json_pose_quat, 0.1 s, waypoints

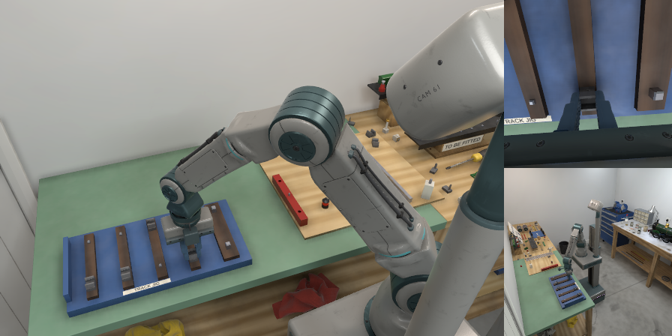R 416 353 48, -1 0 -100, -7 -100 0, 20. Camera -251 472 846, 72 -30 -63, -40 -92 -1
{"arm": {"position": [0.416, 0.353, 0.048], "rotation": [0.001, -0.999, 0.037, 0.003], "gripper": 0.020}}

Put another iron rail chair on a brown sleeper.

{"arm": {"rotation": [-0.001, -0.999, 0.043, -0.001], "gripper": 0.030}}
